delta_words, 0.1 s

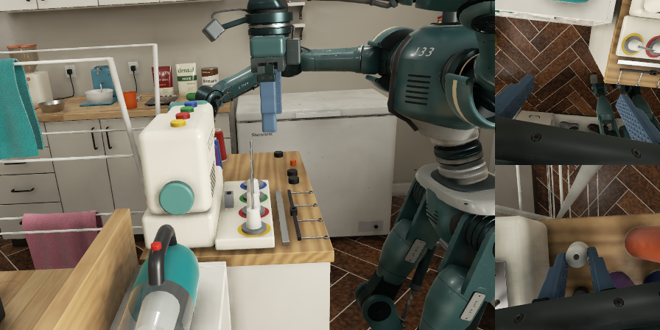R -191 414 1190, -34 94 -6, -17 0 99, 28. L 32 152 663, 0 100 0, 14 0 99, 110. Base. Camera 480, -2 33 94, 100 5 0

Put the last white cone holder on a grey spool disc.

R right 24 up 41 away 3 tipaway 0 close 5 L right 0 B500500500
